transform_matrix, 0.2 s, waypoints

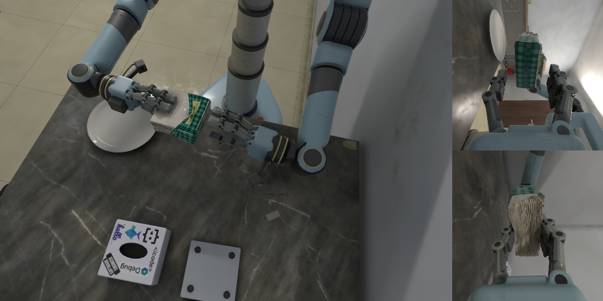R 521 -123 894, 14 99 0, -4 1 100, 32. L 539 -15 890, -14 -99 1, -3 1 100, 70. Camera 833 59 1400, -43 -5 -90, -22 97 5
right matrix: -0.989 -0.038 0.141 0.521 0.141 0.005 0.990 -0.123 -0.038 0.999 0.000 0.894; gripper: 0.032
left matrix: 0.990 -0.030 -0.140 0.539 -0.140 0.011 -0.990 -0.015 0.031 1.000 0.007 0.890; gripper: 0.070

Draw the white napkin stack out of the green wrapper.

right matrix: -0.989 -0.038 0.141 0.521 0.141 0.004 0.990 -0.123 -0.038 0.999 0.002 0.894; gripper: 0.025
left matrix: 0.990 -0.031 -0.139 0.537 -0.138 0.010 -0.990 -0.035 0.032 0.999 0.005 0.889
